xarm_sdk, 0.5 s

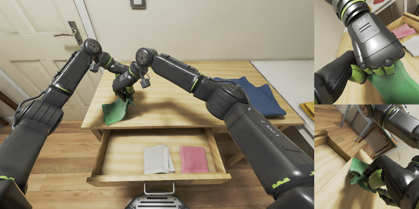R 507 148 919, 7 6 -100, -18 98 4, 3, tips 14 29 124, 21 47 124, 3 47 125, -12 47 121, -28 49 109. L 583 144 918, -6 -5 -100, -17 98 -4, 3, tips 15 -31 124, 22 -50 125, 2 -49 126, -13 -46 122, -27 -49 109. Base. Head 0 49. Camera 103 2 1346, 66 0 -75, 0 -100 0
right.set_servo_cartesian([507.0, 148.0, 919.1, 177.5, 4.5, -170.0])
right.set_gripper_position(23)
right.move_thumb(14.2, 29.1, 123.7)
right.move_index(20.7, 46.6, 124.4)
right.move_middle(3.1, 46.8, 125.3)
right.move_ring(-12.3, 47.2, 121.4)
right.move_little(-28.0, 49.3, 109.3)
left.set_servo_cartesian([583.5, 143.7, 917.7, -177.7, -4.0, -170.2])
left.set_gripper_position(25)
left.move_thumb(14.9, -31.4, 124.4)
left.move_index(21.8, -49.6, 125.5)
left.move_middle(1.7, -48.9, 126.1)
left.move_ring(-12.8, -46.4, 121.9)
left.move_little(-27.1, -48.9, 109.5)
base.move(0.0, 0.0, 0.0)
head.move(0.1, 48.8)

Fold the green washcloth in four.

right.set_servo_cartesian([496.3, 173.3, 982.3, 177.5, 4.4, -170.5])
right.set_gripper_position(0)
right.move_thumb(19.4, 65.0, 108.2)
right.move_index(18.2, 27.6, 114.5)
right.move_middle(5.3, 36.7, 119.6)
right.move_ring(-12.2, 47.2, 121.7)
right.move_little(-27.9, 49.5, 109.2)
left.set_servo_cartesian([573.7, 168.8, 981.1, -177.7, -4.5, -170.7])
left.set_gripper_position(0)
left.move_thumb(19.9, -70.1, 106.3)
left.move_index(18.2, -28.2, 114.0)
left.move_middle(5.4, -37.3, 119.9)
left.move_little(-27.5, -49.3, 109.5)
base.move(0.0, -0.2, 0.0)
head.move(0.0, 48.8)
